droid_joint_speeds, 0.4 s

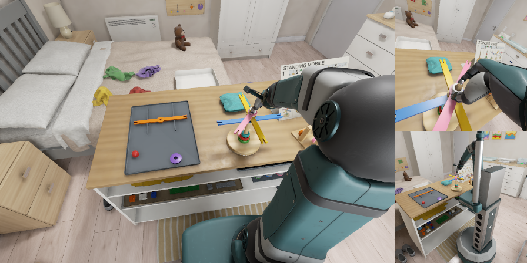R joints 18 3 126 9 30, 541 -122 1018, 24 24 -94, 75 -66 2, 15, tips 15 24 125, 15 65 126, 7 44 67. Torso joints 577. Base. Head -5 50. Camera 17 166 1525, 64 -6 -77, -10 -100 0

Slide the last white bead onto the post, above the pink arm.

[0.00, 0.00, 0.00, 0.00, 0.00, 0.72, 0.000, -0.019, 0.000, 0.000, 0.025, 0.000, 0.000, 0.000, 0.007, 0.000, 0.000, 0.000, 0.000, 0.00, 0.00]
